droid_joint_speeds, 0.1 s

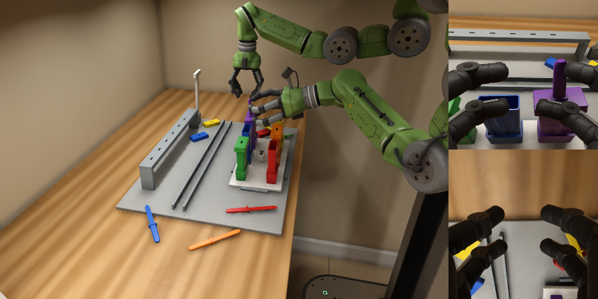R joints 14 -10 73 44 129 137 -65, 506 -306 108, 0 1 -100, -100 0 0, 32, tips 18 -24 147, 18 24 146, -18 24 147, -18 -24 147. L joints -60 -36 37 103 97 79 -47, 440 -23 164, 94 -2 -34, -2 -100 1, 46, tips 19 42 136, 18 -20 130, -18 -20 130, -18 20 131. Torso joints 789. Base. Camera 296 866 549, 21 -85 -49, -97 -24 0

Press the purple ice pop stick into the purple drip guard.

[0.03, -0.03, 0.02, 0.02, 0.01, 0.00, -0.03, 0.74, 0.000, 0.000, 0.000, 0.000, 0.000, 0.000, 0.000, 0.000, 0.000, 0.000, 0.000, 0.000, 1.58, -0.12, 1.12, -0.11, 1.73, 1.55, -2.78, 0.83, 0.000, -0.031, -0.014, 0.000, 0.000, 0.000, 0.000, 0.000, 0.000, 0.000, 0.000, 0.000, -0.001, -0.004, -0.003, 0.02]
